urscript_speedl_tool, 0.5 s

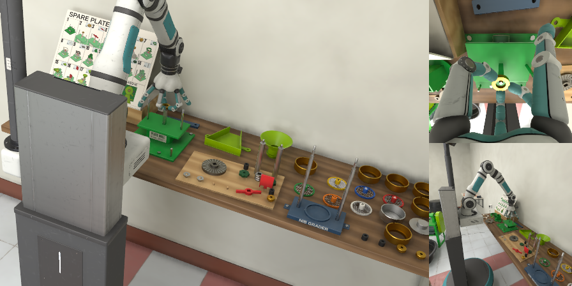R -54 988 1772, 0 100 1, 26 1 -97, 27, tips 0 -22 132, 96 -31 143, 13 18 132, -12 17 131, -90 -29 145. Base. Camera 1119, 7 53 84, 99 -13 0

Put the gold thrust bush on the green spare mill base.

speedl(in_tool([0.000, 0.002, 0.103, 0.00, 0.00, 0.00]), a=5)
rq_move(235)
set_thumb([0.000, 0.000, 0.000])
set_index([0.000, 0.000, 0.000])
set_middle([0.000, 0.000, 0.000])
set_ring([0.000, 0.000, 0.000])
set_little([0.000, 0.000, 0.000])
set_base([0.000, 0.000, 0.000])
